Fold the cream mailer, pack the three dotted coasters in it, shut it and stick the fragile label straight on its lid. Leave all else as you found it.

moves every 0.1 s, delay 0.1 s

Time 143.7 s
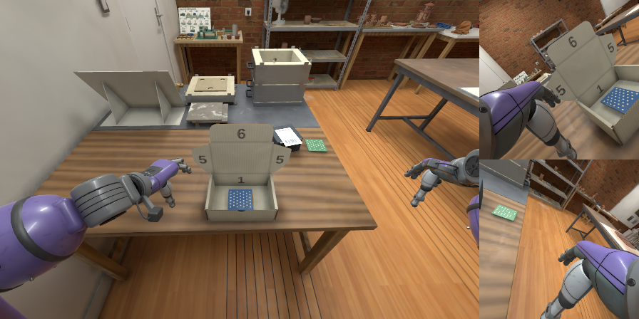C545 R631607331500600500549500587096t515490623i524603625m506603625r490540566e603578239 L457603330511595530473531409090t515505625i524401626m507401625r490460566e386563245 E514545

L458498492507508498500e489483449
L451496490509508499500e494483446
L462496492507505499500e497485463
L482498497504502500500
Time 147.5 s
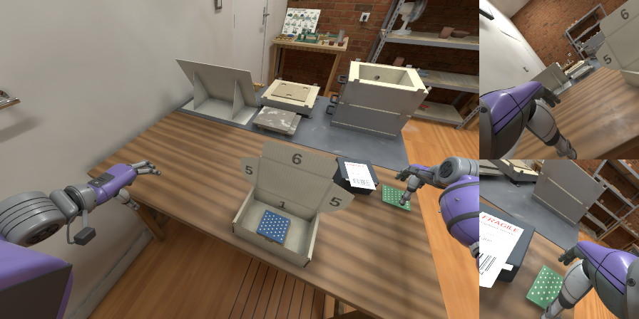C545 R641625343500600500549500587096t515490623i524603625m506603625r490540566e598573254 L439601326517591539463542417089t515505625i524401626m507401625r490460566e383555225 E514545

R500499500
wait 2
R500500500
hold
R502504500
R505511499
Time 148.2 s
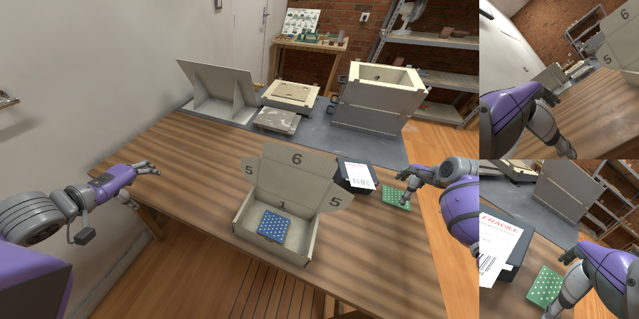C545 R641626343500600500549500587096t515490623i524603625m506603625r490540566e598573254 L439601326517591539463542417089t515505625i524401626m507401625r490460566e383555225 E514545

R505517500500501500500
R503520500
R501519500
R500515500
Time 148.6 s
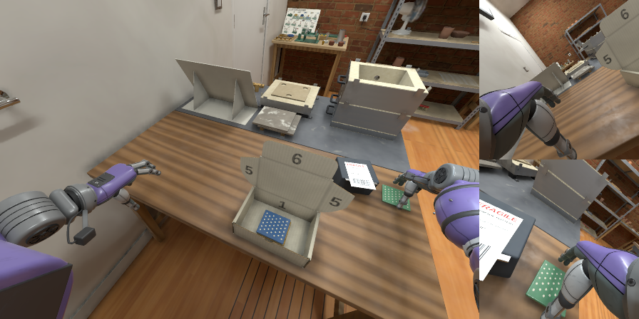C545 R643634342500600500549500587096t515490623i524603625m506603625r490540566e597572257 L439601326517591539463542417089t515505625i524401626m507401625r490460566e383555225 E514545

R499509500
hold
hold
hold
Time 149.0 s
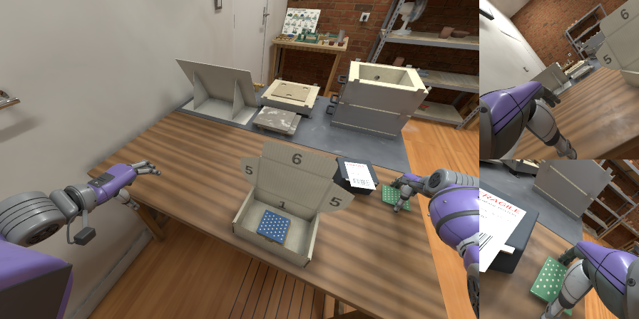C545 R642636343500600500549500587096t515490623i524603625m506603625r490540566e596572257 L439601326517591539463542417089t515505625i524401626m507401625r490460566e383555225 E514545

Rt500509501i500493500m500494500
Rt500514501i500487500m500489500
Rt500514500i500488500m500488500
Rt500500501i500501500m501500500
Rt500509501i500499501m500499500r500500499
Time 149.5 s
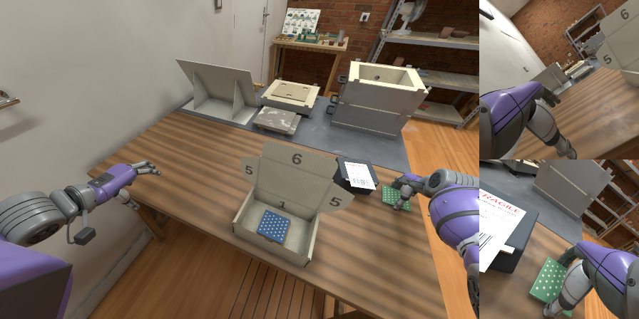C545 R642636342500600500549500587080t515499624i524594625m506595625r490540566e596572257 L439601326517591539463542417089t515505625i524401626m507401625r490460566e383555225 E514545

Rt501519502i499493502m500495500r500500497
Rt501523501i499489502m500490500
Rm500489500r500500497
R501493500t500521500i499487501m500487500r500500497
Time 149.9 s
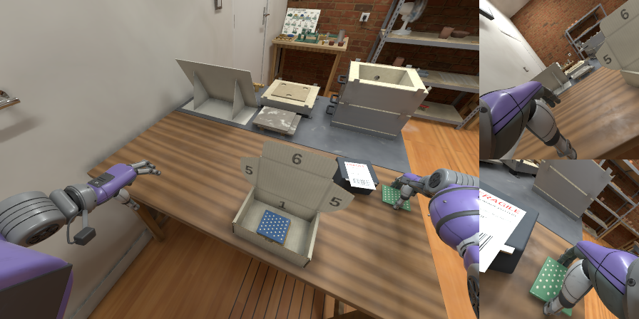C545 R642636343500600500549500587079t515502625i524595626m506596625r490540563e596572257 L439601326517591539463542417089t515505625i524401626m507401625r490460566e383555225 E514545

R500479500
R500465501r500500497
R500456500m500489499
R497454497i500489500r500501497
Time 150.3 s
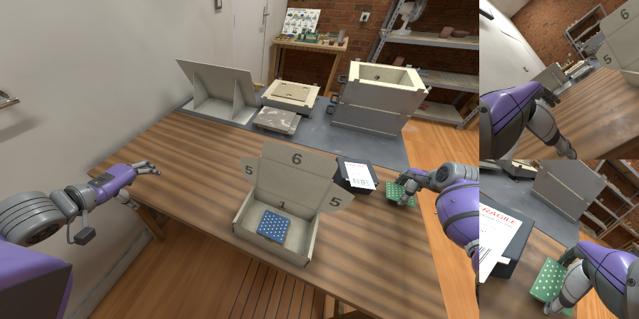C545 R642625343500600500549500587079t515501625i523594626m506595626r490540560e599572254 L439601326517591539463542417089t515505625i524401626m507401625r490460566e383555225 E514545

R490455491
R481467483
R472480474t501523500r500501499
R474491475
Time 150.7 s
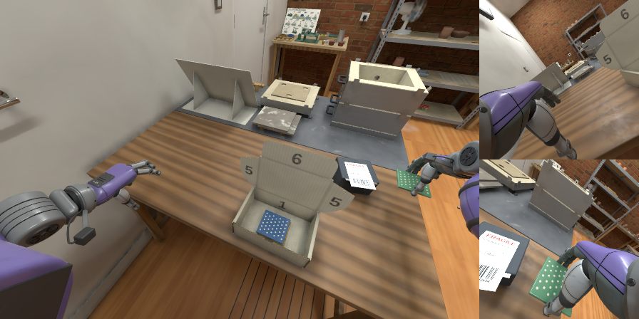C545 R636608337501600500550499587079t515501625i524594625m507595625r490541557e602576244 L439601326517591539463542417089t515505625i524401626m507401625r490460566e383555225 E514545

R487498487
Rr499501499
R500501501
hold
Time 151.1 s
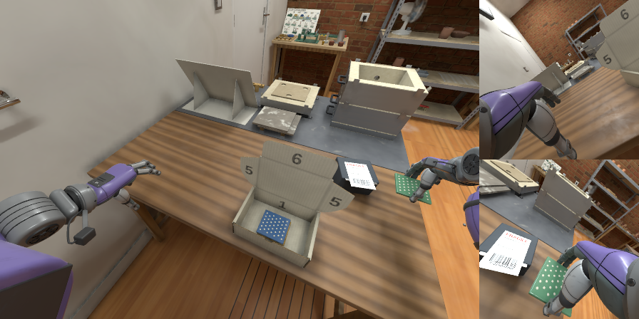C545 R631607332500600500550500587079t515501625i524594625m507595625r490543556e602578241 L439601326517591539463542417089t515505625i524401626m507401625r490460566e383555225 E514545

hold
B499500499
B496501491
B490502477
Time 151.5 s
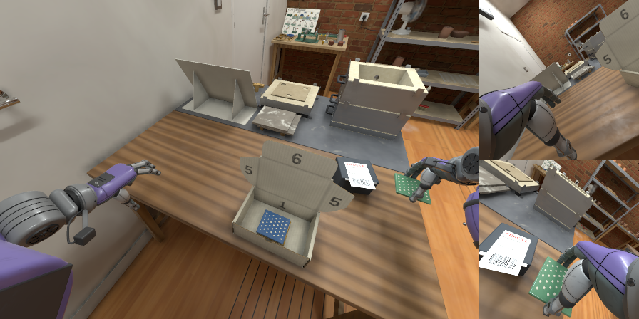C545 R631608332500600500549500587079t515501625i524594625m507595625r489543556e602578241 L439601326517591539463542417089t515505625i524401626m507401625r490460566e383555225 E514545

B483504461
B478506448
B474507438
B471507432
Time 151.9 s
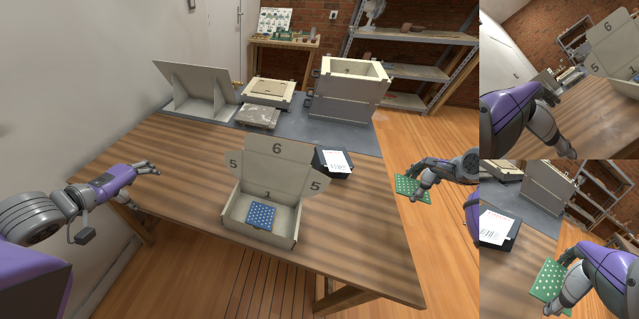C545 R631607332500600500550500587079t515501625i524594625m507595625r489543556e602578241 L439601326517591539463542417089t515505625i524401626m507401625r490460566e383555225 E514545

B470507430
B472507435
B476506443
B481505454
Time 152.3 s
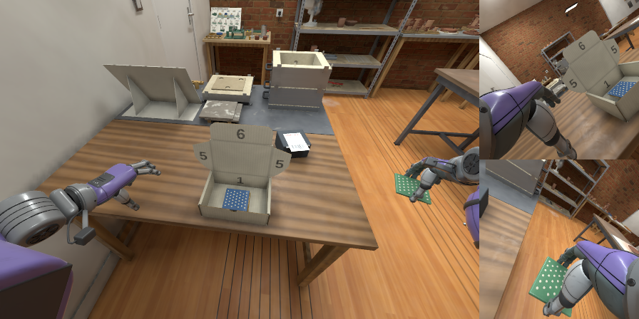C545 R631607333500600500549500587079t515501625i524594625m507595625r489543556e602578241 L439601326517591539463542417089t515505625i524401626m507401625r490460566e383555226 E514545

B487504467
B493502483
hold
hold
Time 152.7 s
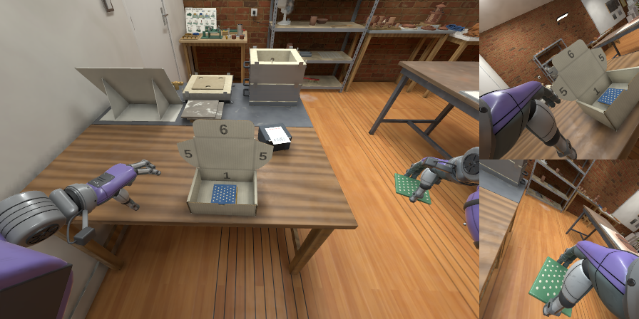C545 R631607333500600500549500587079t515501625i524594625m507595625r489543556e602578241 L439601326517591539463542417089t515505625i524401626m507401625r490460566e383555225 E514545

hold
hold
hold
hold
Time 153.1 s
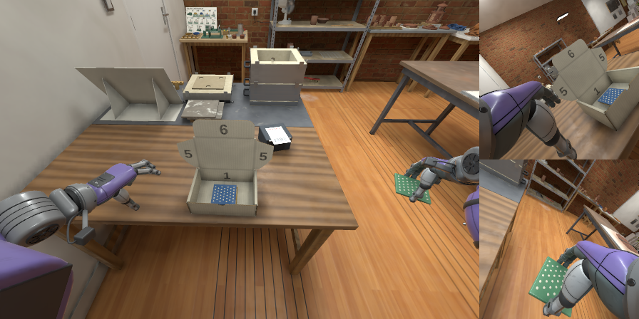C545 R631607332500600500549500587079t515501625i524594625m507595625r489543556e602578241 L439601326517591539463542417089t515505625i524401626m507401625r490460566e383555225 E514545

Rt502523500i499489501
hold
hold
R474500500501496500500
R448500501502492499500
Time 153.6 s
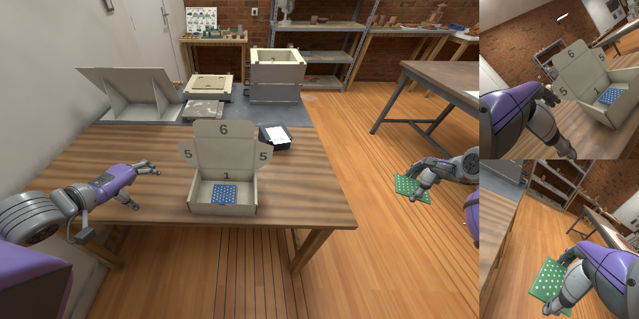C545 R630607332500600500549500587079t516501625i524594625m507595625r489543556e601579240 L439601326517591539463542417089t515505625i524401626m507401625r490460566e383555225 E514545

R437501501503491499500
R438500501503491499500
R438502501502490500500
R437501501502490500500
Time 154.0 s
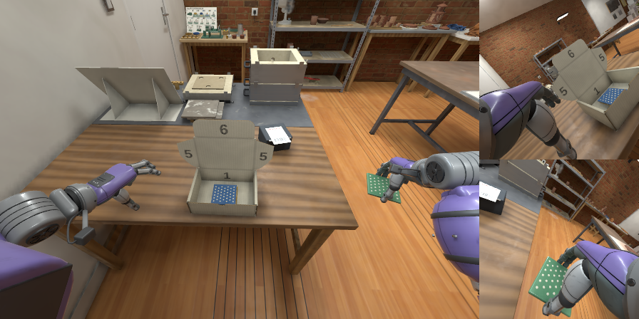C545 R604608333502600505536495593079t516501625i524594625m507595625r489543556e595587238 L439601326517591539463542417089t515505625i524401626m507401625r490460566e383555225 E514545

R439500501503491500500
R438501501503490499500
R437501501503490499500t500522500
R439501501502491500500
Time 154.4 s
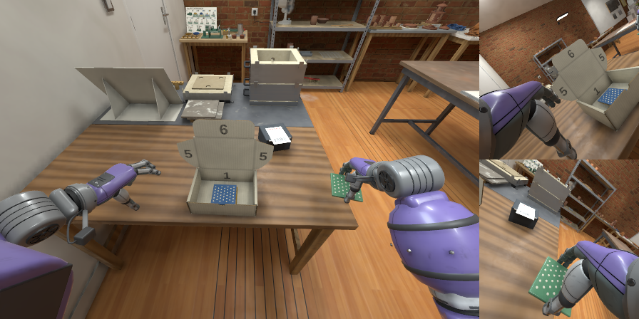C545 R576608334502600509522490597079t516501625i524594625m507595625r489543556e586592239 L439601326517591539463542417089t515505625i524401626m507401625r490460566e383555225 E514545

R439501501502491500500
R437500502502491500500
R438500504501493500500
R440499506499495500500e472501521
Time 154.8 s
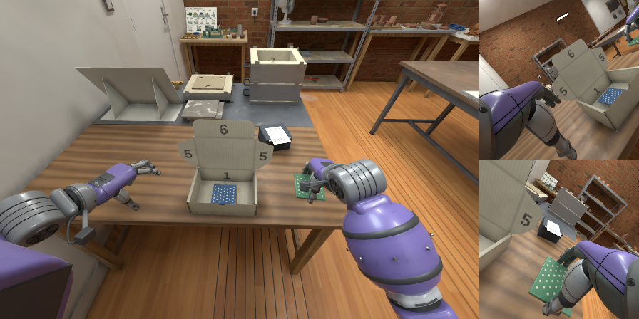C545 R549609335501599512510488599079t516501625i524594626m507595625r489543556e574596244 L439601326517591539463542417089t515505625i524401626m507401625r490460566e383555225 E514545

R439499507497497501500e481491530
R439499508496499501500e488481538
R439499509496500500500e480480538
R441499509496500500500e465486530
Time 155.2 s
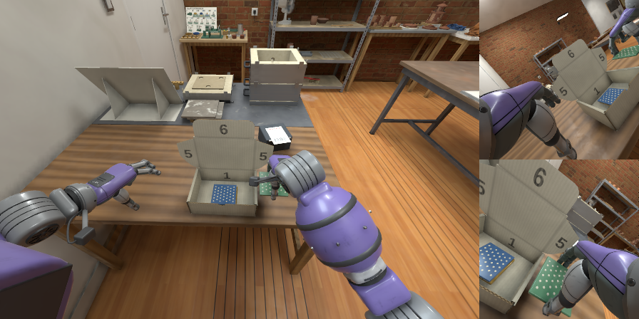C545 R523608338501600508506492599079t516501625i524594626m507595625r489543556e565590258 L439601326517591539463542417089t515505625i524401626m507401625r490460566e383555225 E514545

R438499509495499501500e458486528
R441502508496499501500e467479529
R452515507497499501500t499522500e480477525
R467529507498500501500e489480519
